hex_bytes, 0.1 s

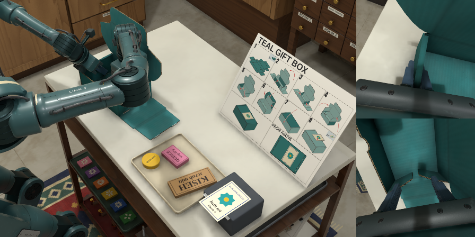R -162 1028 1191, 0 100 1, 72 -1 70, 68. L -283 1081 1350, 43 81 40, 68 0 -73, 9. Base. Camera 1108, -1 70 71, 100 1 0

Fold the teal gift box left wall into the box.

8008008008008008005FD800800800800800800EEA800800800
